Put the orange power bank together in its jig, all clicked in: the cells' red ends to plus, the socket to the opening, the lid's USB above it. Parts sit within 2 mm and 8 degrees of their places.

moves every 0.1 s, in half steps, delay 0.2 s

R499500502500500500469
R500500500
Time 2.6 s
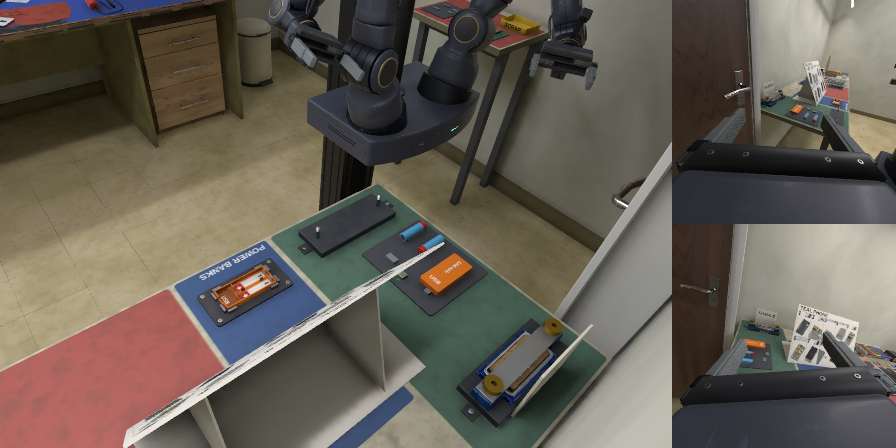C544 R508600462548507412421460454110e528535520 L633611494462507408408500538110e637543589

R501500498502498501500
R505504496508490503500 L499498502
R510508492516480508500
R514514486524466514500
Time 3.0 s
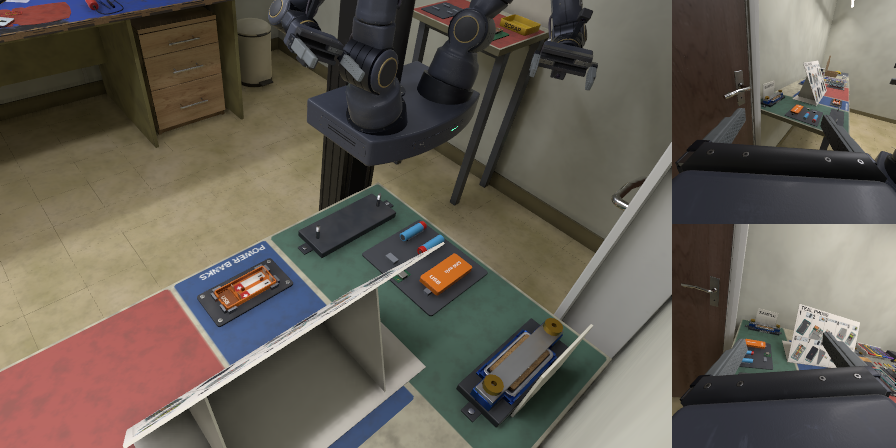C544 R508600462549508413422460452106e528535520 L633611494462507408408500538110e637543589

R522520481533454520500
R529526478535448526500
R533528476535442533500
R533532476532440538500
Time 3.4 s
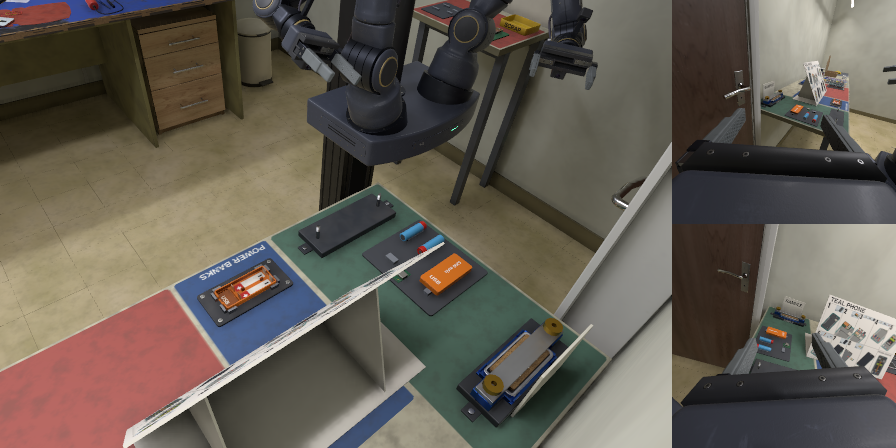C544 R513605458570534438448465422079e526535521 L633611495462507408408500538110e637543589

R533534476526438540500
R534536477521438541500
R534536477515438542500
R535538480509436544500
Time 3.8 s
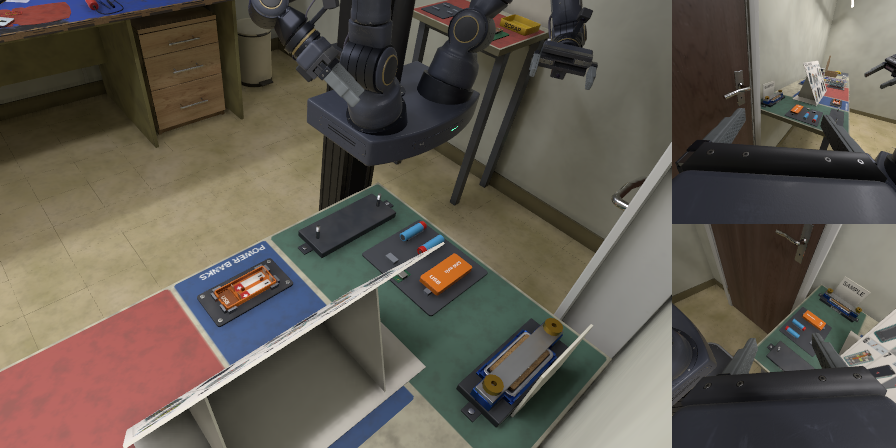C544 R519611453575561477492474404079e521535519 L633611494462507408408500538110e637543589

R535542480503436543500
R535544480496436541500
R533544479492434538500
R533546479487432534500
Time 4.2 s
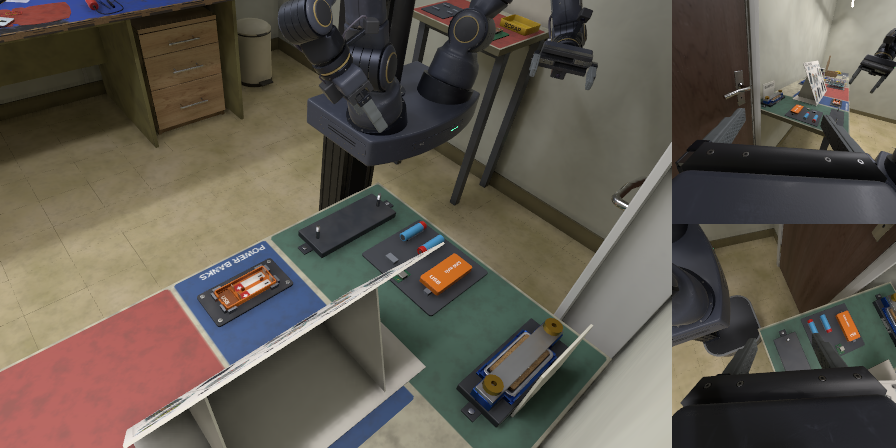C544 R528621448550585515549486414079e510537509 L633611494462507408408500538110e637543589

R534550477482430531500
R533552476478430526500
R531554475477428520500
R531556472477428516500
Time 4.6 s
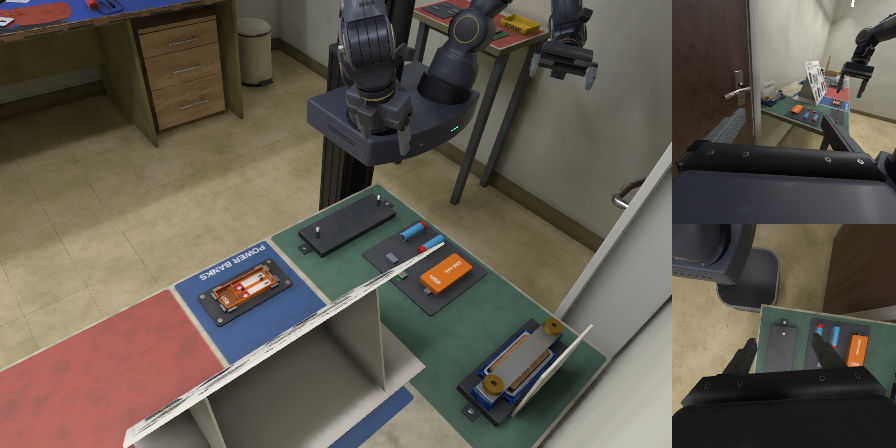C544 R534630444523595522583493445079e506539500 L633611494462507408408500538110e636543589

R531558472478426512500
R531558472478428507500
R533560469479424503500e495524439
R531560468484426499500
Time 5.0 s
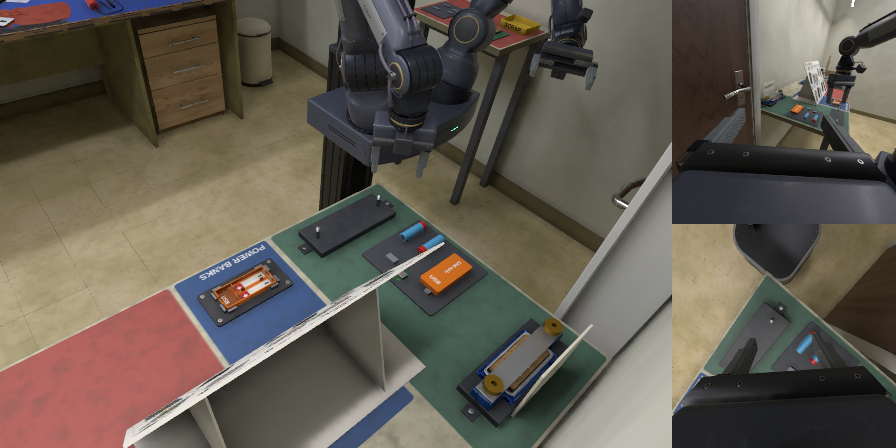C544 R542644437501599511600498504079e504543485 L633611494462507408408500538110e636543589

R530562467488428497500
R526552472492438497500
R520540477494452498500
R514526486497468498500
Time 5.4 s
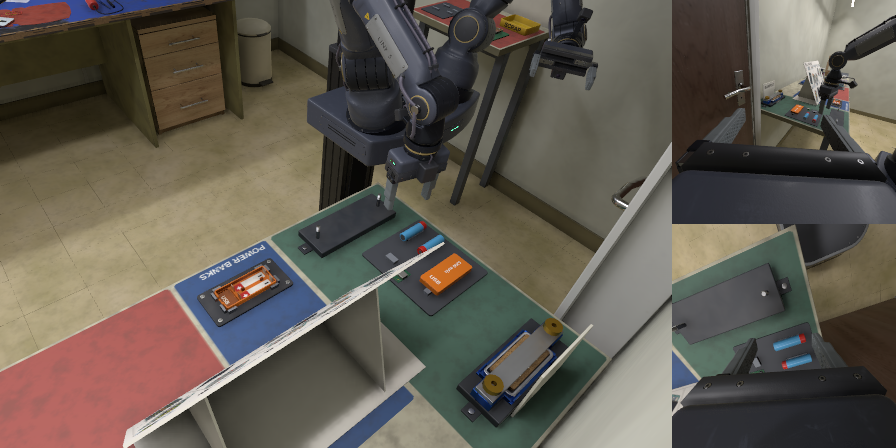C544 R549656430500600502585499552079e504550471 L633611494462507408408500538110e637543589

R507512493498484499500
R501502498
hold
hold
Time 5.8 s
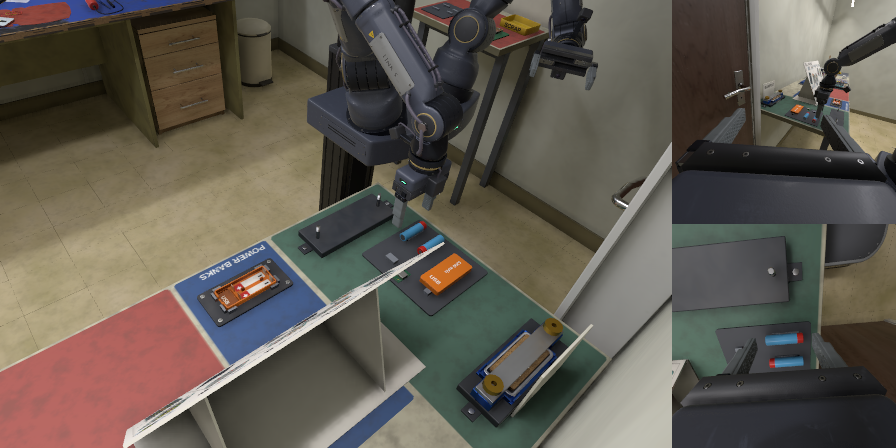C544 R551660427500600500576500565079e504552467 L633611494462507408408500538110e637543589

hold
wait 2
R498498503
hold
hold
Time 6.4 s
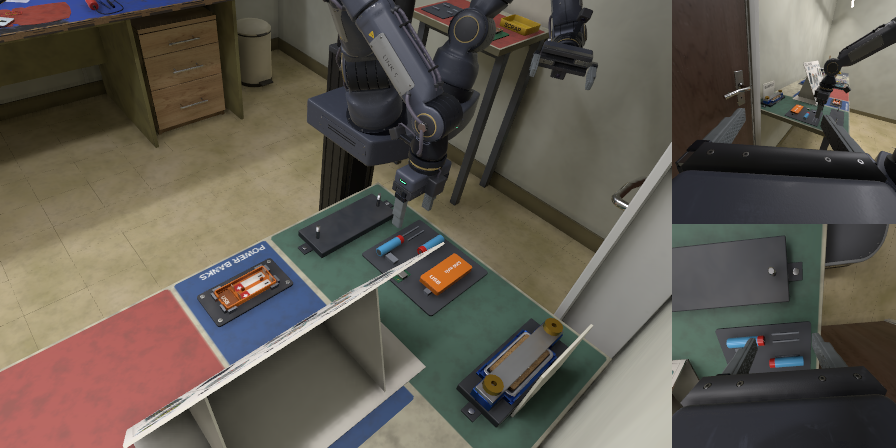C544 R551660427500600500576500565079e504552467 L633611494462507408408500538110e637543589

hold
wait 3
R487498491
R471500478
R454502464
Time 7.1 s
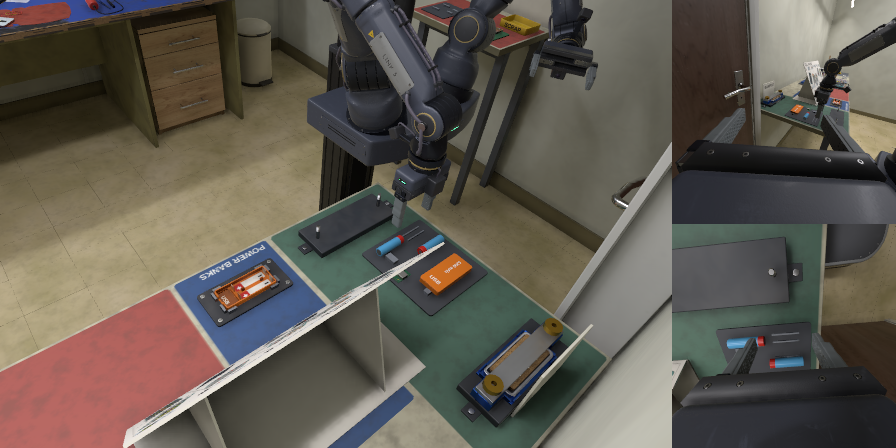C544 R550660427500600500576500565079e504552467 L633611494462507408408500538110e637543589

R446504459
R451504462
R461508472
R478516485497498501500
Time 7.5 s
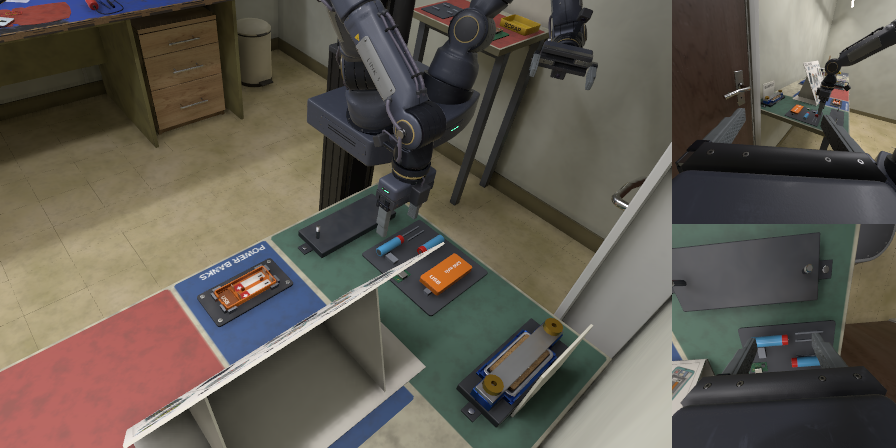C544 R540661419500600501576499565079e501554466 L633611494462507408408500538110e637543589

R493524496e493516486
R500526500
R501524503
R501516503
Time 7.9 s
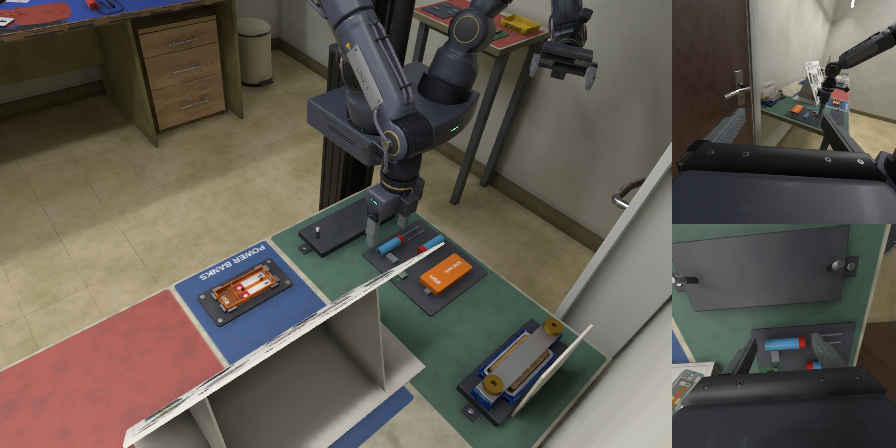C544 R537666416500600500576500566079e500557464 L633611494462507408408500538110e636543589

R501508503500500500500
hold
hold
R499498502500500500474
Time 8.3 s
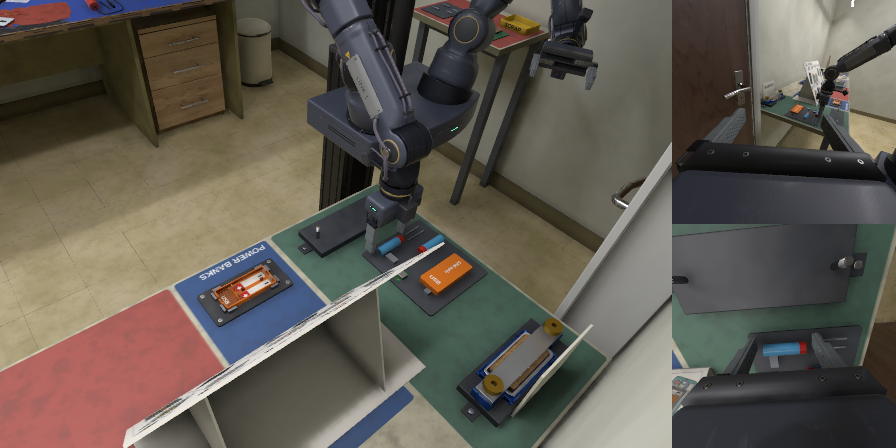C544 R537668417500600500576500565079e500558462 L633611494462507408408500538110e636543589

hold
hold
hold
hold
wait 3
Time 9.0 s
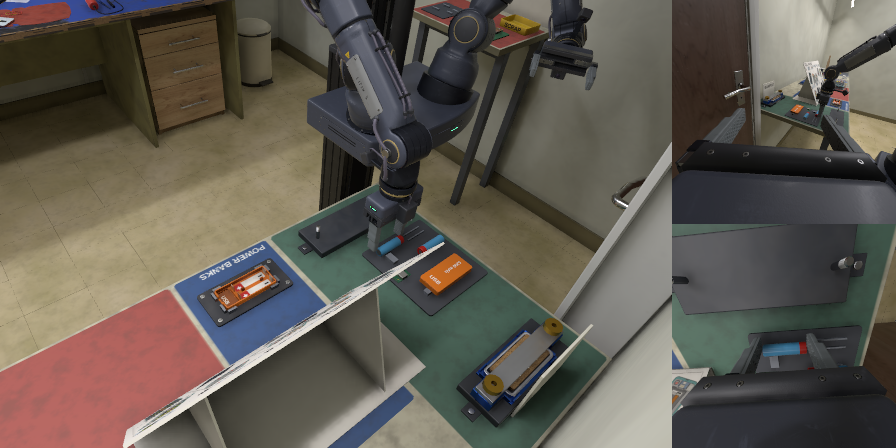C544 R537668417500600500576500565064e500558462 L633611494462507408408500538110e636543589

R501486503
R499470502500502500500
R497448501500510500500
R493438500500522500500
R487452498502538501500
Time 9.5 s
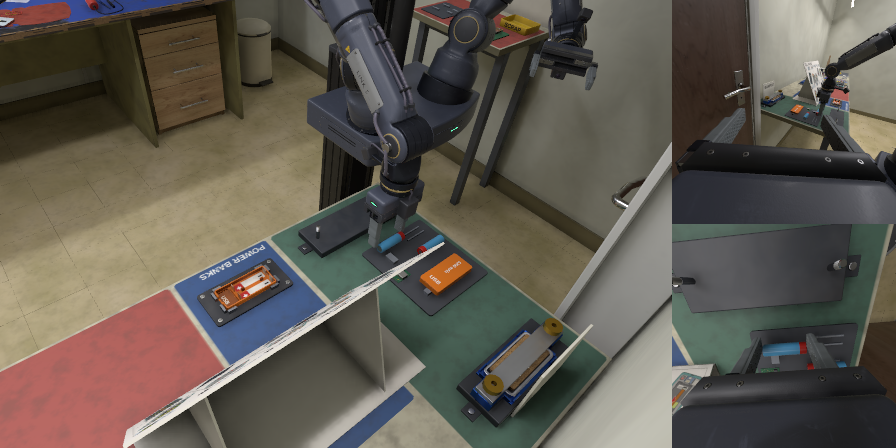C544 R537663417500600500578500563064e500555465 L633611494462507408408500538110e636543589

R480478494503554502500
R475494490506566502500
R472498488506576502500
R470498487507578500500
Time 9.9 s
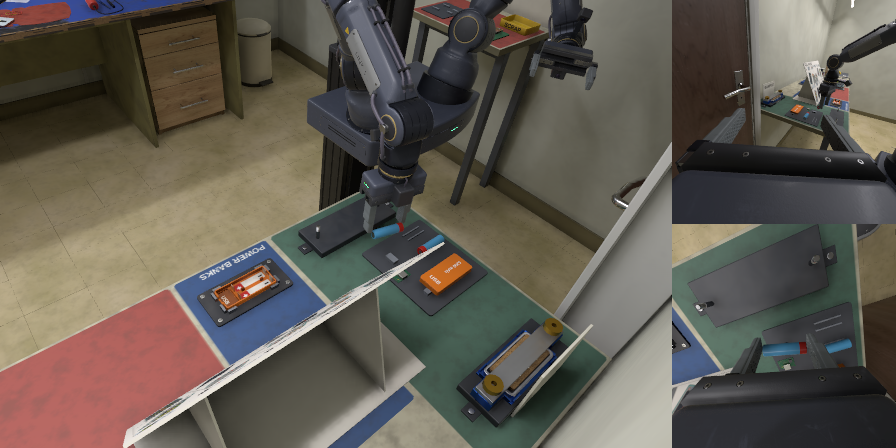C544 R533656415499600503595500531064e501553469 L633611494462507408408500538110e636543589

R468498486507580500500e495508489
R468498483508578498500e491510489
R467498480509580497500
R464496478511578495500
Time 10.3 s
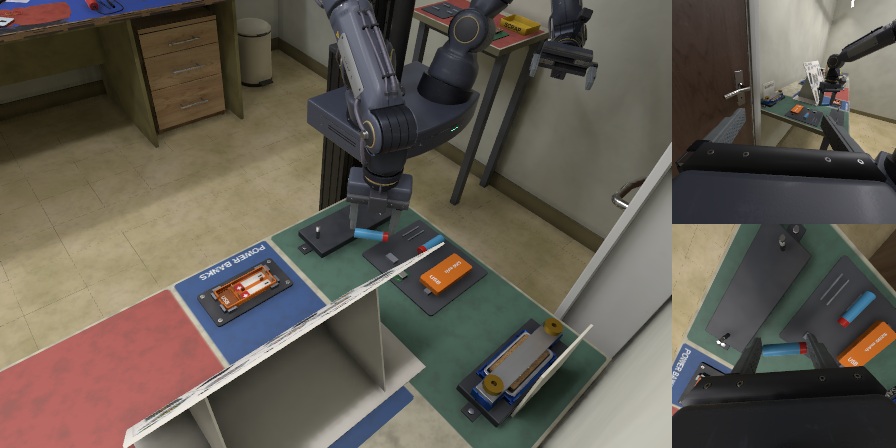C544 R528656412502600507598500480064e501553467 L633611494462507408408500538110e636543589

R461496479509578494500
R458496477509578490500
R455496474509578487500
R454496472508578484500
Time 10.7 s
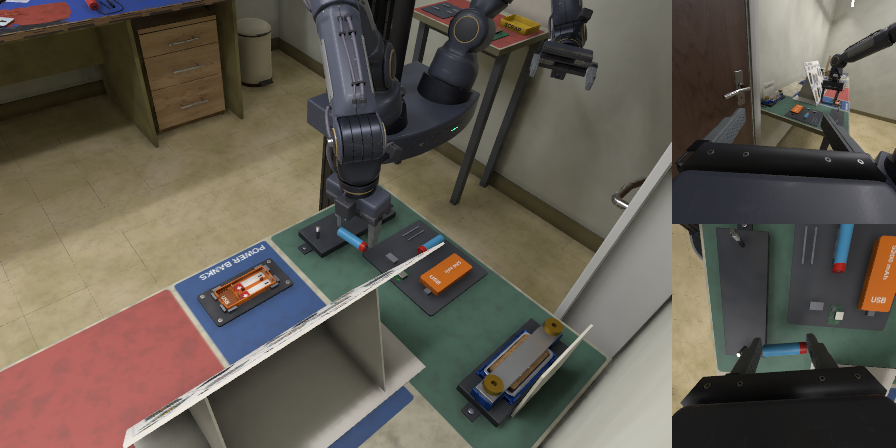C544 R520656407512599511571500429064e500555465 L633611494462507408408500538110e636543589

R450496471507578483500
R445498470505576479500e467516502
R439498469502574475500
R435500468497574472500
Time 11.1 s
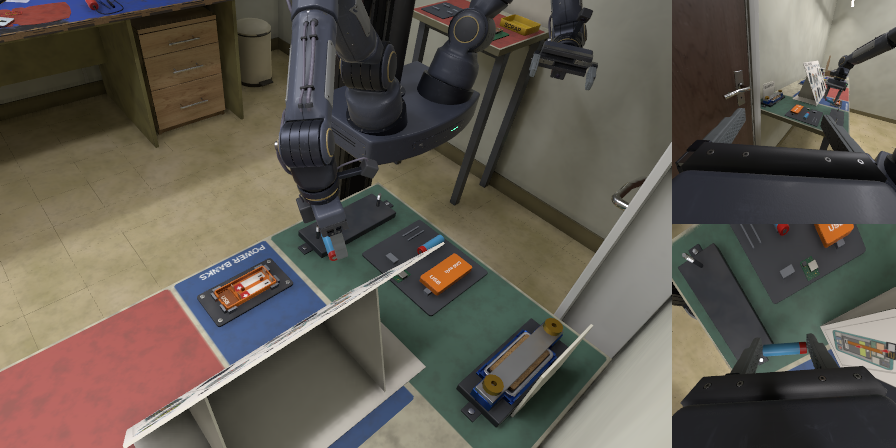C544 R510656401529596506521500402064e496558464 L633611494462507408408500538110e636543589

R430502468494572469500
R426504467487570465500
R421504466482568462500
R417504469475562462500
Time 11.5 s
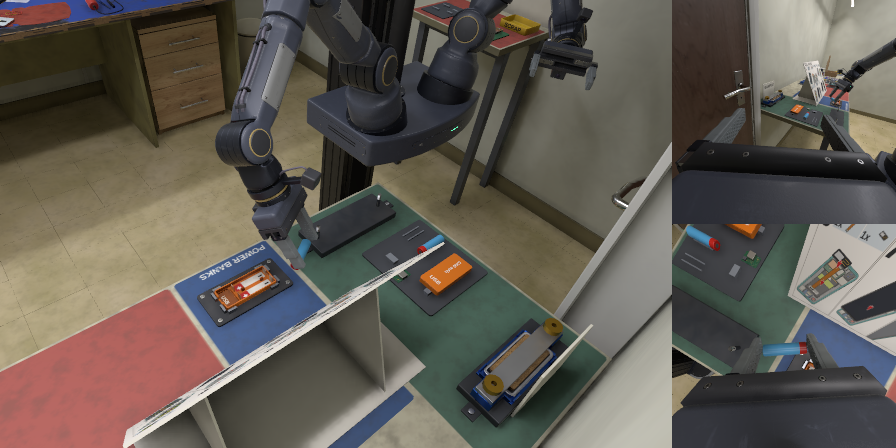C544 R494656392548585479462500408064e486563466 L633611494462507408408500538110e636543589

R415502469472554462500
R429502476472540469500
R445500482475530476500e446538524
R469498489483516486500
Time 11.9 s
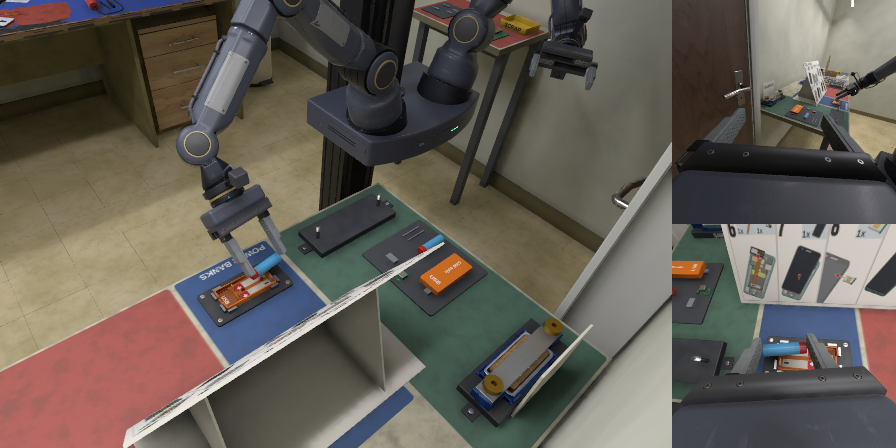C544 R477658386554564446429500429064e474570470 L633611494462507408408500538110e636543589

R483498496490506493500
R498496499497502498500
R502498501
hold
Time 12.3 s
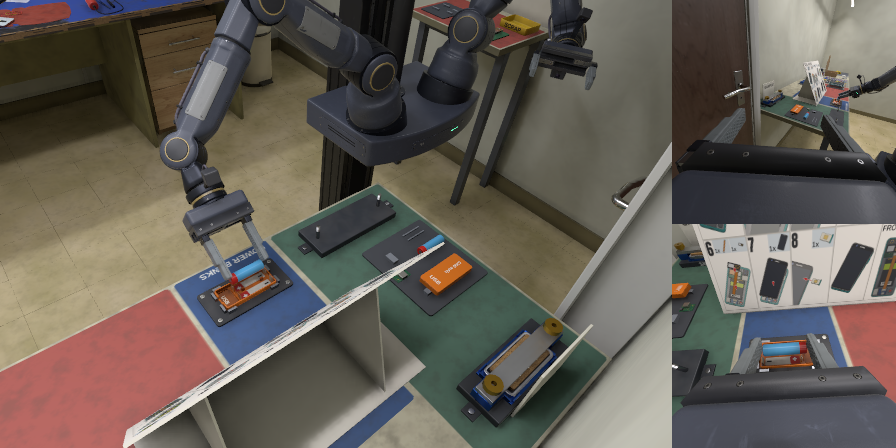C544 R472658384554556437424500435064e468573473 L633611494462507408408500538110e636543589

R501498503
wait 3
R503496502
hold
hold
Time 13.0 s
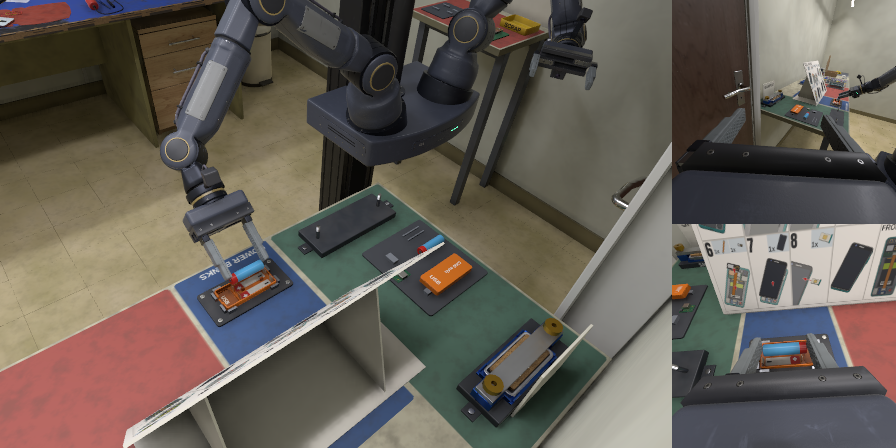C544 R473658384554556437424500435064e469573473 L633611494462507408408500538110e636543589

R501498503
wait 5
R508500498
R516504494
R519510493
R516514494
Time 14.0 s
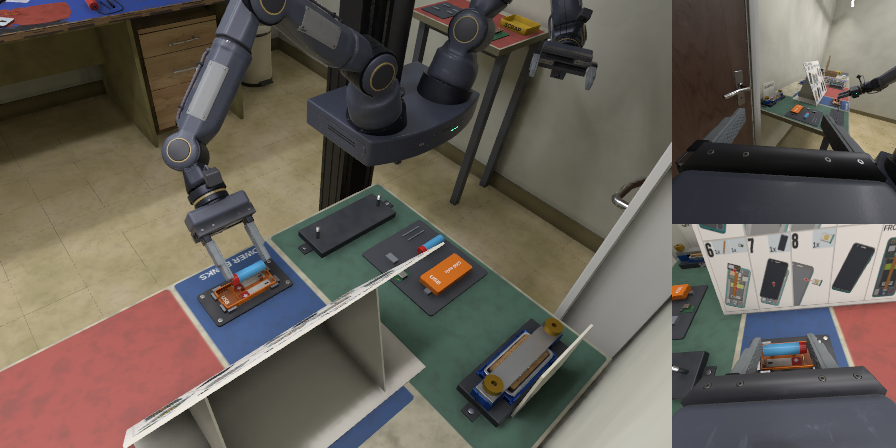C544 R474658383554556437424500435064e469573473 L633611494462507408408500538110e636543589

R509516497
R504516501
R501516503
R501516503
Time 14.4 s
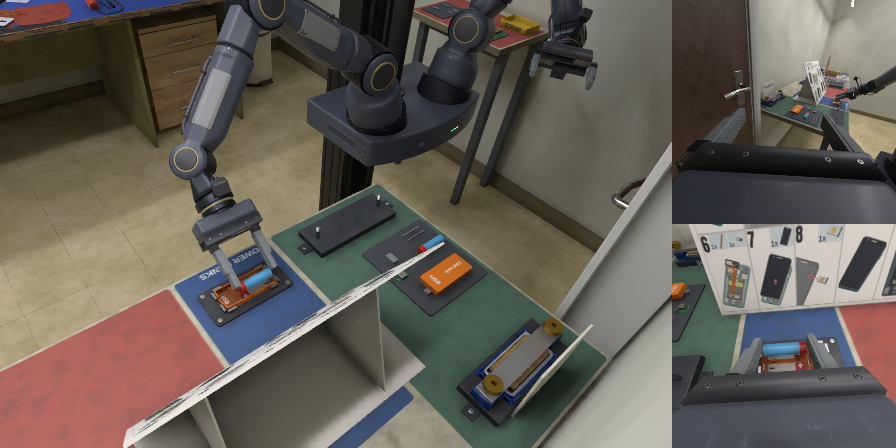C544 R476662382554556437424500435064e468575471 L633611494462507408408500538110e636543589

R501514503
R501516503
R501520503
R501520503
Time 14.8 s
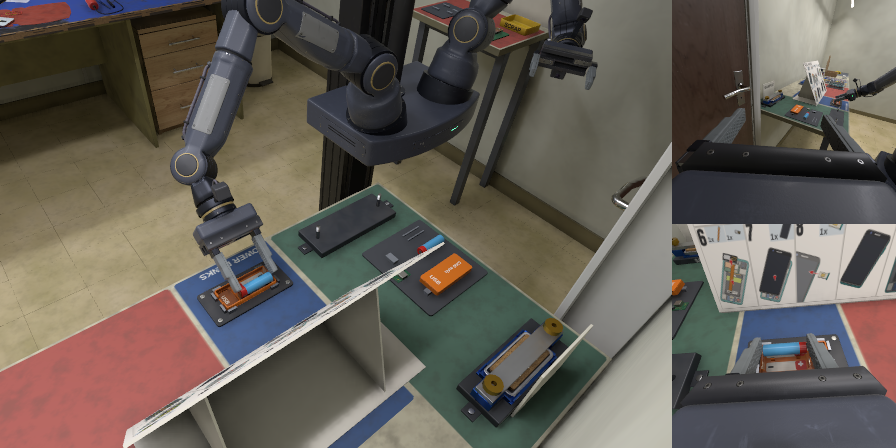C544 R476664382554555436424500435064e467577471 L633611494462507408408500538110e636543589

hold
R501516503
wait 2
R501508503
R501502503503500502510
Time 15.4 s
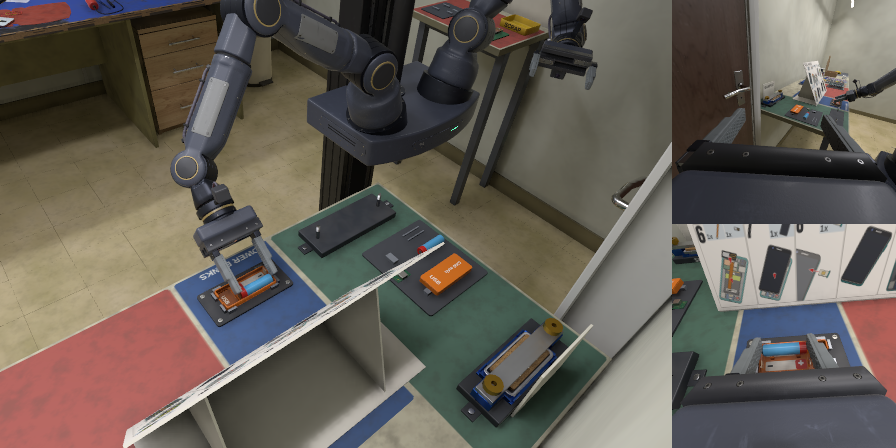C544 R476665382554554436424500435064e467578470 L633611495462507408408500538110e637543589

R501500503
hold
hold
hold
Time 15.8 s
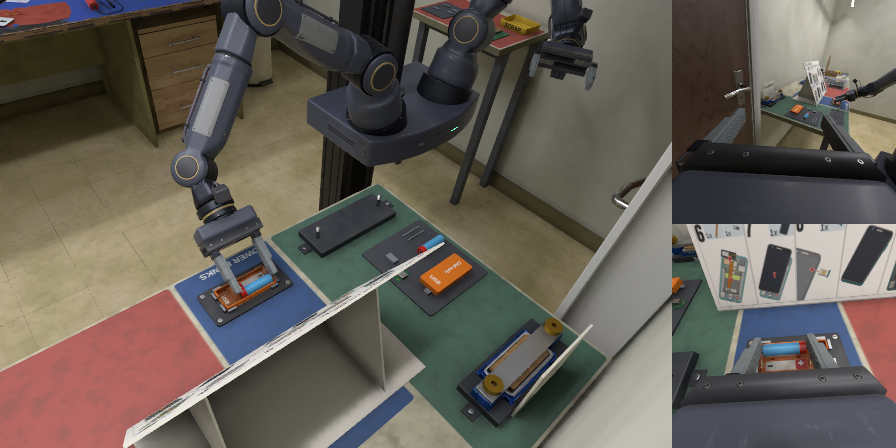C544 R476665382554555436424500435064e467578470 L633611494462507408408500538110e636543589

hold
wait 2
R501484503
R503470502
R513454506
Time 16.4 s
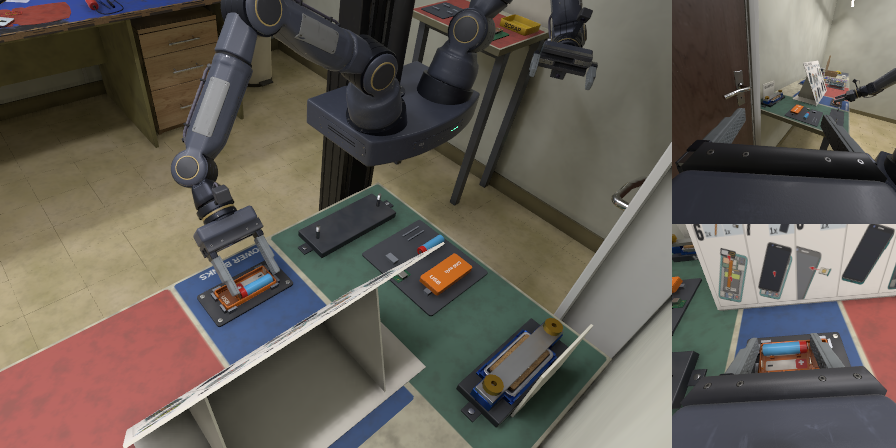C544 R476665382554556437424500435074e468577470 L633611494462507408408500538110e636543589

R525448512500500500505
R554460524
R582482536502500501500
R610496548
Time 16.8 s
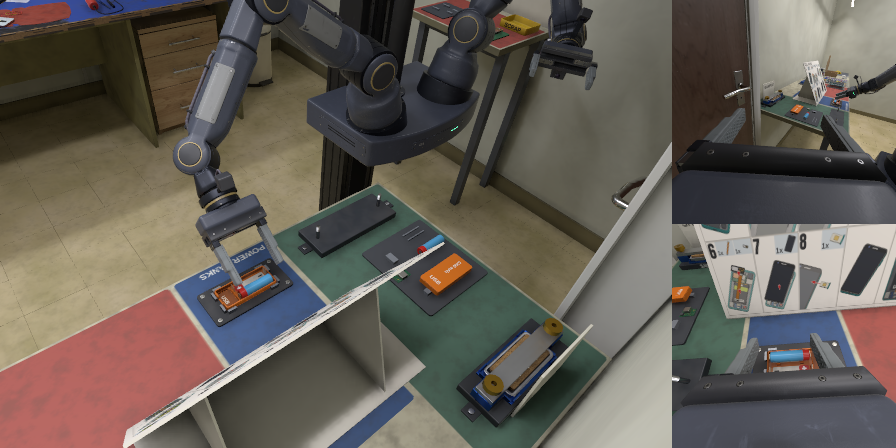C544 R480656383553556437424500435074e472568474 L633611494462507408408500538110e636543589

R628498553502498501500
R640498558503498502500e529460525
R640498558e525468520
R637500558502500501500e523476513
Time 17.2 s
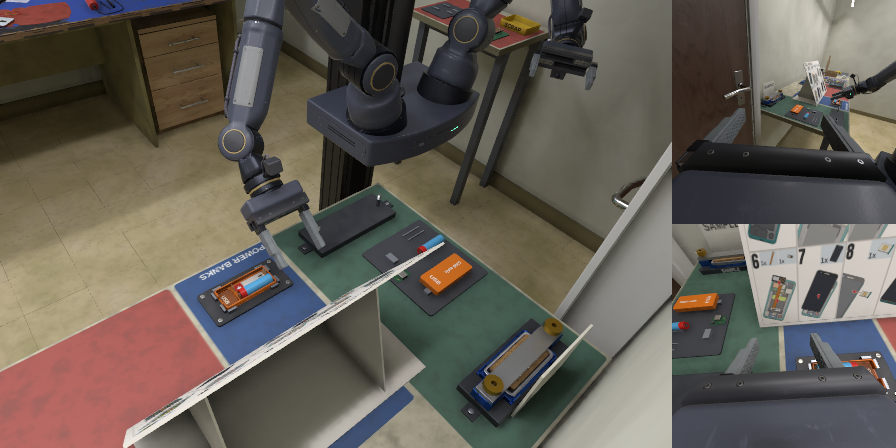C544 R504655393553557438424500435074e479559478 L633611494462507408408500538110e636543589

R632502558502500501500e521484502
R623504554503500502500
R609504547
R604504543502500501500
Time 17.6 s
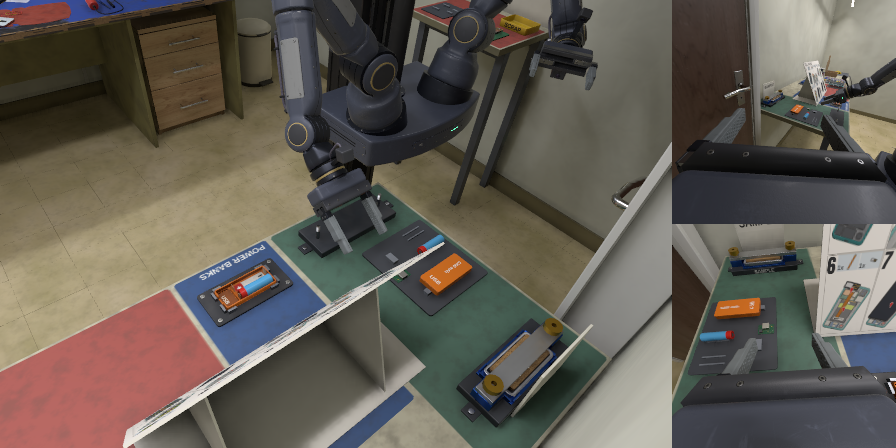C544 R532656405552559439424500435079e484555479 L633611494462507408408500538110e636543589

R596504540502500501500
R576502534
R557502526502500501500
R535500516
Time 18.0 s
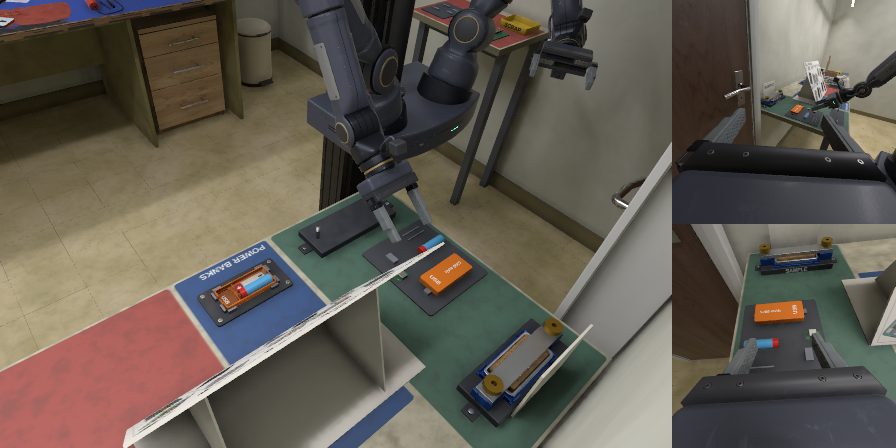C544 R553657414552561440424500435079e494553473 L633611494462507408408500538110e636543589

R519500508
hold
hold
hold
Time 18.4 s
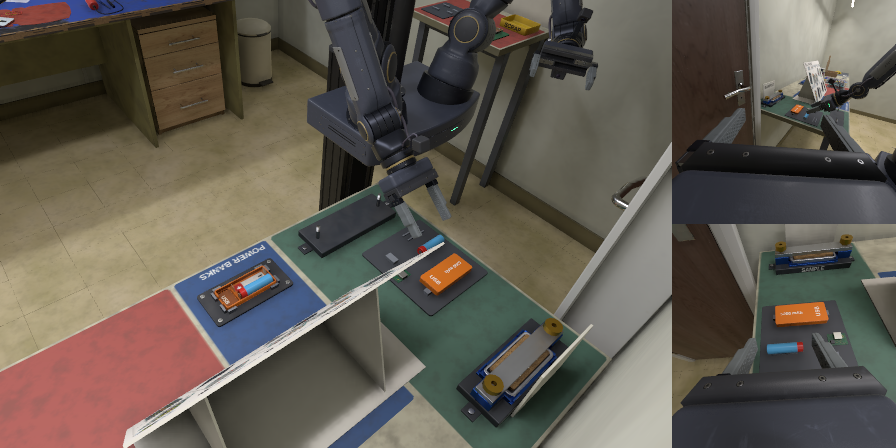C544 R560657417551562440424500435079e497553471 L633611494462507408408500538110e636543589

hold
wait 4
R501512498e508508481
R504526493e513518466
R509534490
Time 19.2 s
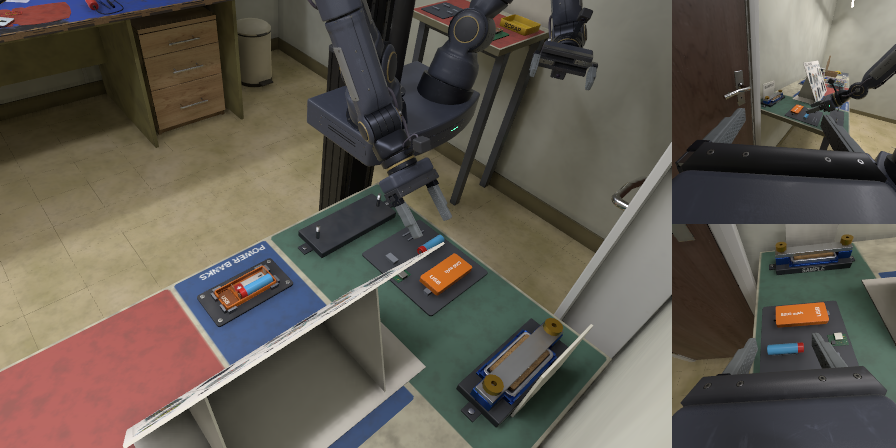C544 R560657416551561440424500435079e497553471 L633611494462507408408500538110e637543589

R508534488
R504524493
R501512498
hold
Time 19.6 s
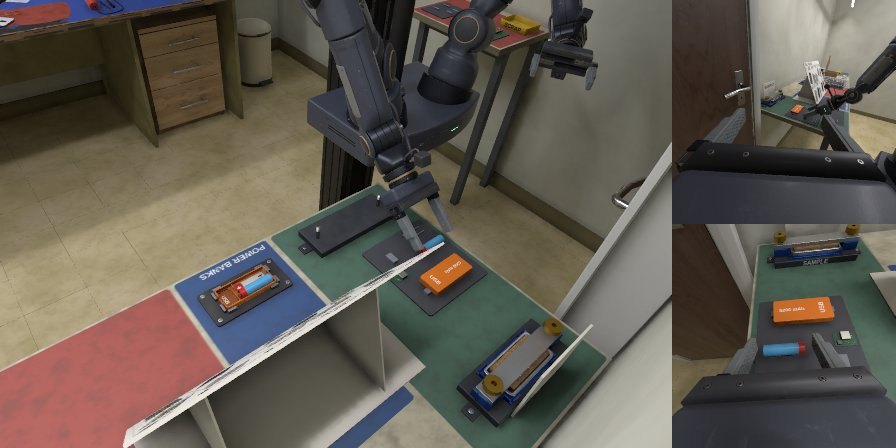C544 R562665414551561440424500435079e499559461 L633611494462507408408500538110e636543589

hold
R501498503500500500475
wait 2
R499498502
hold
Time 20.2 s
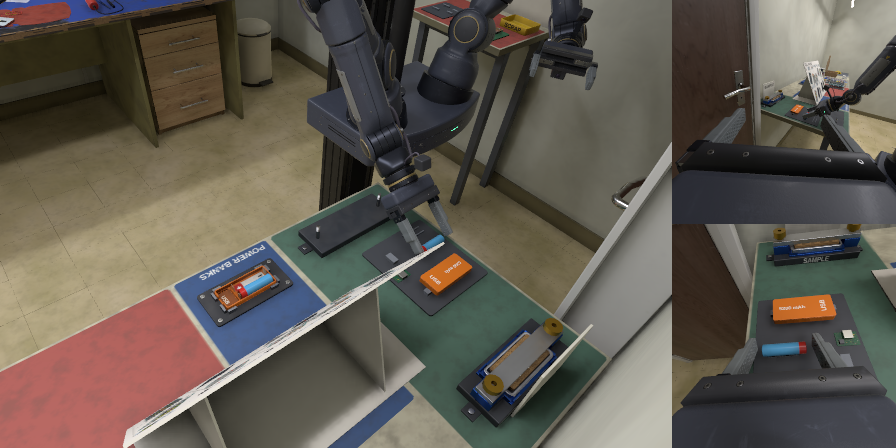C544 R562666414551561440424500435078e499559461 L633611494462507408408500538110e636543589

hold
hold
hold
R499486502
R496470499
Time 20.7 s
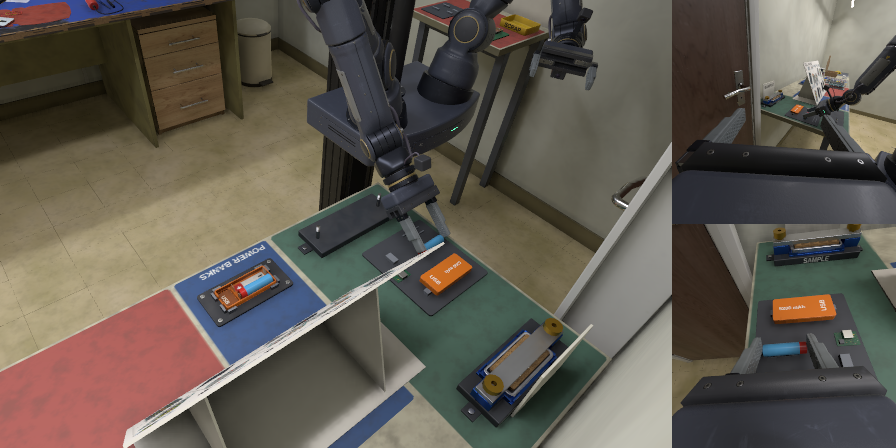C544 R562666414551562440424500435064e499559461 L633611494462507408408500538110e636543589

R484450499
R467442495
R443458488498500499500
R418480479
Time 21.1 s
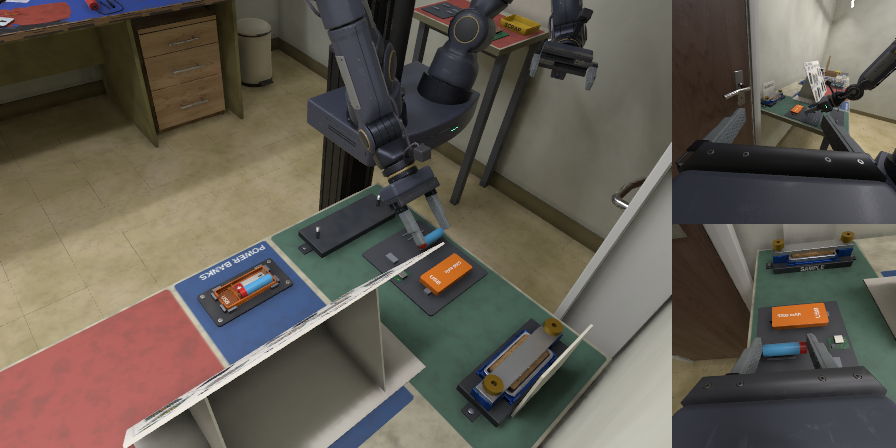C544 R559657413551562440424500435064e498552471 L633611494462507408408500538110e636543589

R398494472497500498500
R388498473
R378500471497500498500
R365500467
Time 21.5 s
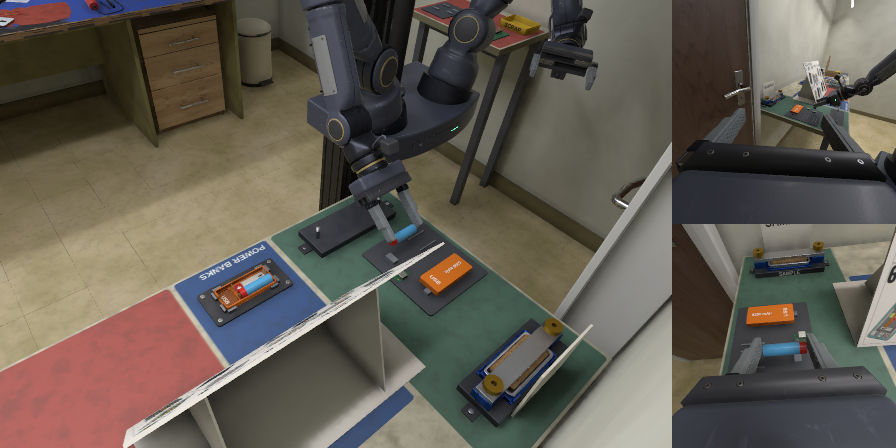C544 R539654407552560439424500435064e490552478 L633611494462507408408500538110e637543589

R360504468498500499500
R360506468498500499500
R358508467497500498500
R359508466497500498500
